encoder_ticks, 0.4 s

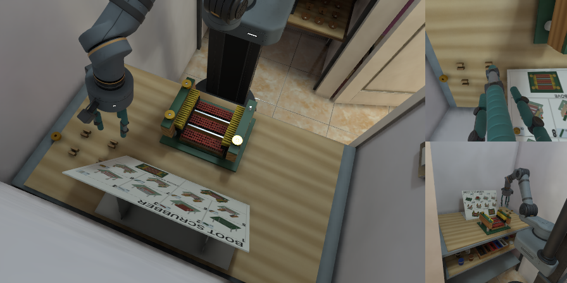R joints -6 21 32 86 -26 61 115, 645 -145 152, 13 -17 -98, -60 77 -21, 59. Torso joints 759. Base. Camera 887 208 838, -40 -11 -91, -37 93 5
1985,2289,2418,3022,1751,2747,3355,59,759,0,0,2048

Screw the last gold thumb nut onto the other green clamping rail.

2070,2279,2510,2926,1748,2693,3232,59,759,0,0,2048
